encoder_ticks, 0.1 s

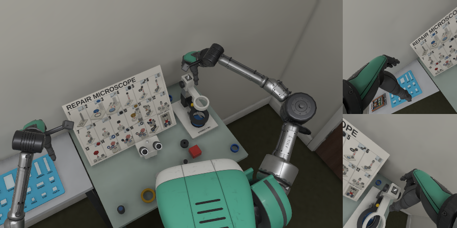R joints 139 54 -120 86 94 -60 30, 637 -296 249, -1 1 -100, 100 3 -1, 59, tips 15 -4 125, 15 96 126, 6 44 74, -10 40 66, -21 39 60. L joints 103 62 -53 101 75 -98 33, 541 296 341, 0 0 -100, -100 0 0, 96, tips 15 12 123, 21 -106 124, 4 -106 125, -13 -107 122, -28 -104 102. Torso joints 179. Base. Camera -44 184 1229, 47 -27 -84, -48 -88 2
3633,2662,688,3032,3115,1360,2388,59,15,-4,125,15,96,126,6,44,74,-10,40,66,-21,39,60,3223,2748,1449,3201,2902,933,2428,96,15,12,123,21,-106,124,4,-106,125,-13,-107,122,-28,-104,102,179,0,0,2048

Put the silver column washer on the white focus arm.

3667,2690,707,3076,3124,1321,2377,51,15,0,125,15,96,127,7,44,74,-10,40,66,-21,39,59,3223,2749,1449,3202,2903,933,2428,96,15,12,123,21,-106,124,4,-106,125,-13,-107,122,-28,-104,102,179,0,0,2048
